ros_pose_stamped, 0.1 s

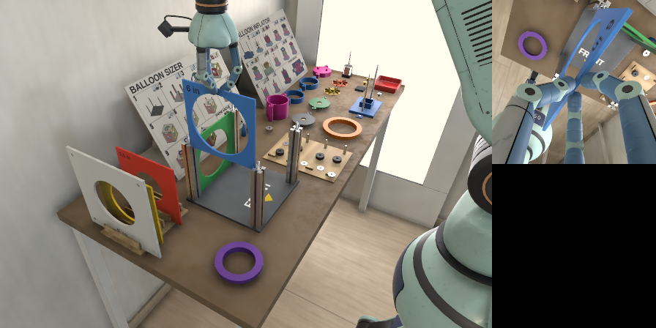R 512 -3 364, 0 2 -100, -1 -100 -2, 11, tips 0 -7 146, 14 9 147, -14 9 147. Base. Camera 101 562 690, 41 -68 -60, -86 -51 0
pose: {position: {x: 0.5124, y: -0.0034, z: 0.3640}, orientation: {x: -1.000, y: 0.005, z: -0.002, w: 0.012}}
gripper: {position: 0.0105}
thumb: {thumb_x: 0.0000, thumb_y: -0.0068, thumb_z: 0.1465}
index: {index_x: 0.0139, index_y: 0.0090, index_z: 0.1469}
middle: {middle_x: -0.0138, middle_y: 0.0090, middle_z: 0.1468}
base: {forward: 0.0000, left: 0.0000, turn_left: 0.000}

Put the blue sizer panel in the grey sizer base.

pose: {position: {x: 0.5126, y: -0.0039, z: 0.3627}, orientation: {x: -1.000, y: 0.005, z: -0.002, w: 0.012}}
gripper: {position: 0.0000}
thumb: {thumb_x: 0.0000, thumb_y: 0.0027, thumb_z: 0.1416}
index: {index_x: 0.0092, index_y: -0.0010, index_z: 0.1428}
middle: {middle_x: -0.0095, middle_y: -0.0010, middle_z: 0.1428}
base: {forward: 0.0000, left: -0.0002, turn_left: 0.000}
